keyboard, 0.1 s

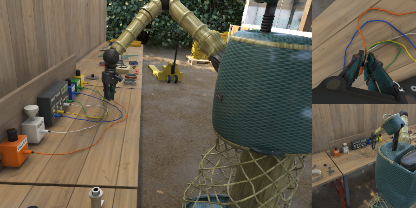R -231 478 1266, -4 100 4, -72 0 -70, 12. Base. Camera 575, 3 37 93, 100 -9 0

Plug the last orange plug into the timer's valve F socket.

> a13 r1 s11 q6 x12
